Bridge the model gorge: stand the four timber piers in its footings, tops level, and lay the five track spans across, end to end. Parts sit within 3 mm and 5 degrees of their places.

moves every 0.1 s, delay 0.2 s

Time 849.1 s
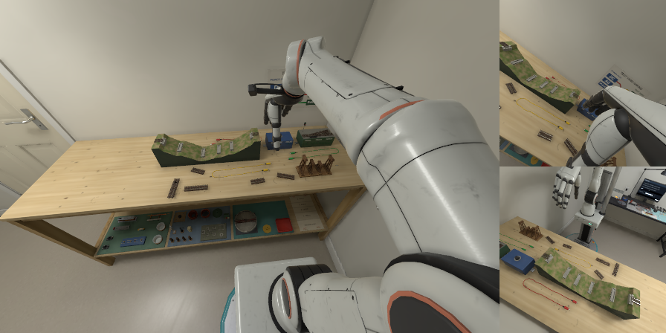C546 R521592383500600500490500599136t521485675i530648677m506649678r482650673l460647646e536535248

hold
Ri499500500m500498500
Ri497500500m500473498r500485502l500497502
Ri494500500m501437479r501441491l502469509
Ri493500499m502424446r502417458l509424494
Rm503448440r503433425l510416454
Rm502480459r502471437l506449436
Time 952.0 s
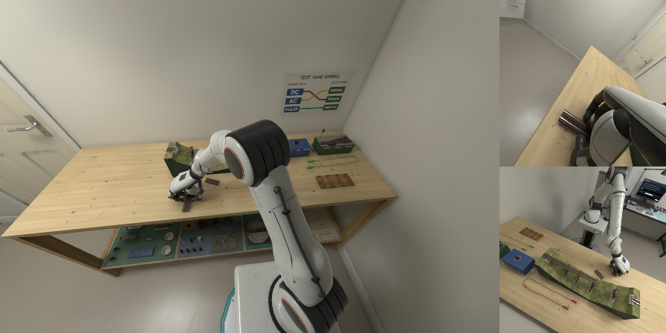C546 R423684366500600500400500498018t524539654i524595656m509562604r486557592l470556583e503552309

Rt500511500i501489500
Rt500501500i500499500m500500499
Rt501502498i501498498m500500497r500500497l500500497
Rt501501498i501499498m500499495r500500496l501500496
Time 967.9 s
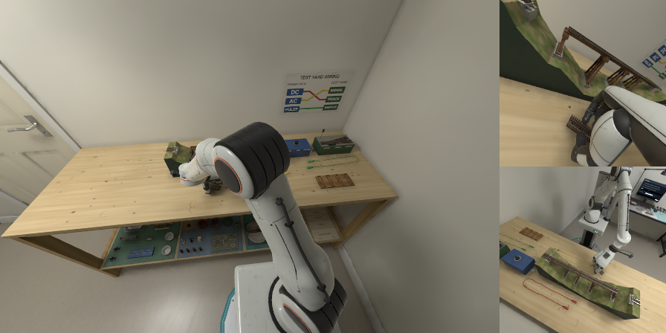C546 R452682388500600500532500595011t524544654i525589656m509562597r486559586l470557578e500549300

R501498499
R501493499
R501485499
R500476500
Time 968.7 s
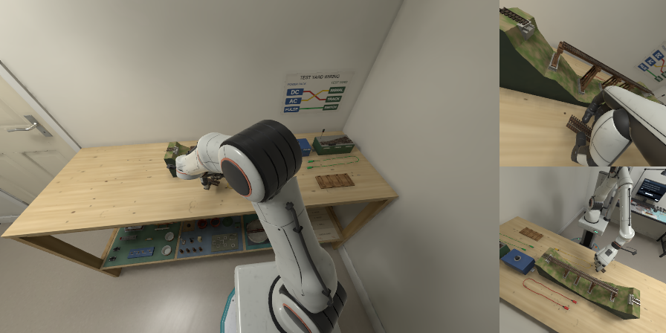C546 R450669389500600500531500595011t524544654i525589656m509562597r486559586l470557578e505545295

R480457518500493500500
R476461523499492500500
R472466525499491500500
R468471528500490500500
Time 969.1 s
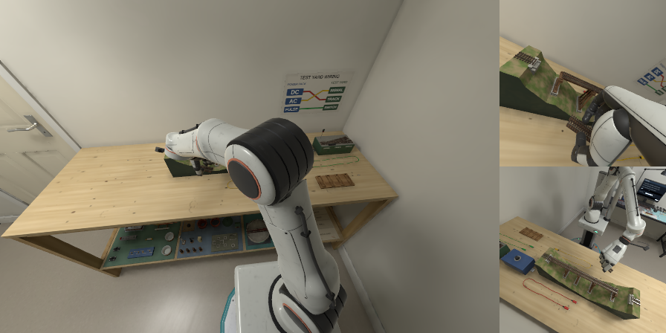C546 R442650396500600500522500598011t524544654i525589656m509562597r486559586l470557578e506544295

R467477530501489501500
R466482532501489501500
R465486532501489501500
R463492532501488501500
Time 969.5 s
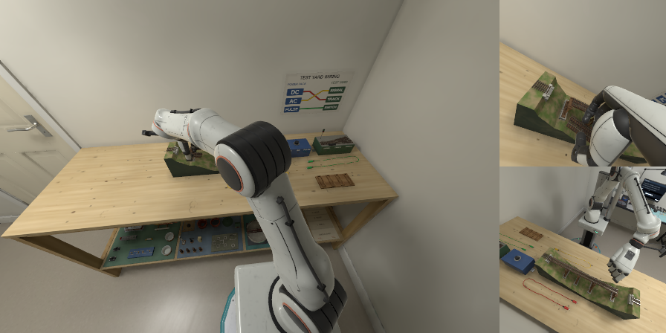C546 R427640409501600499507501600011t524544654i525589656m509562597r486559586l470557578e499551303

R466499531501489502500
R473506525501491502500
R483511516501494502500
R492512508
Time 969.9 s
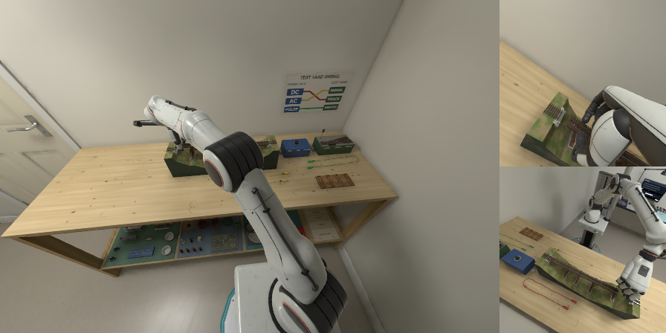C546 R413640422501600498491502600011t524544654i525589656m509562597r486559586l470557578e490564314

R499510502
R502506499
hold
hold
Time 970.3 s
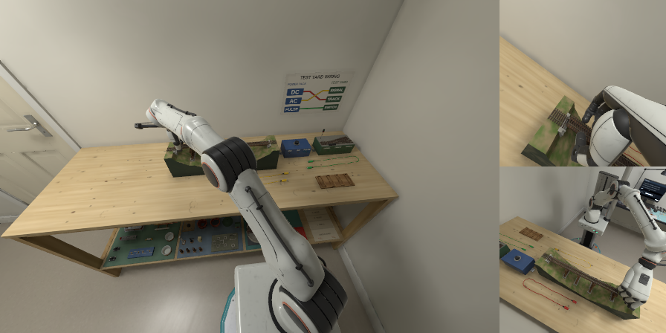C546 R410644424500600499488501599011t524544654i525589656m509562597r486559586l470557578e489567316

hold
R501499499501500500500
hold
hold
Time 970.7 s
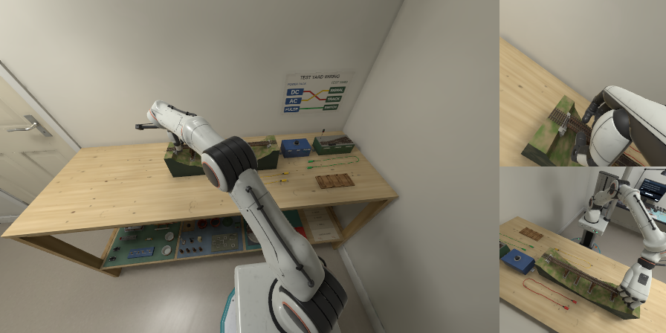C546 R410644424500600500488500599011t524544654i525589656m509562597r486559586l470557578e489567316

hold
R501500500
R501502500501499499500
R502503499
R502503499501499500500
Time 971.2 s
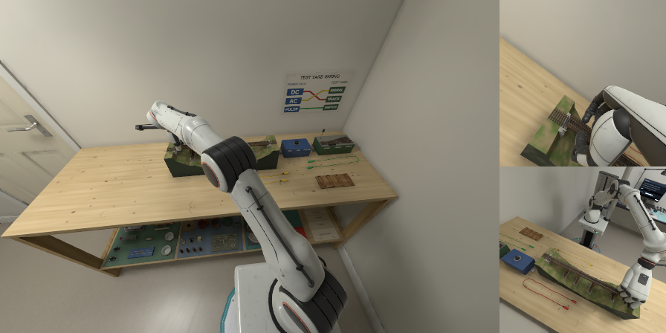C546 R410645425501600500488500599011t524544654i525589656m509562597r486559586l470557578e489567316

R501503499
R501503499
R500503499
R501503499
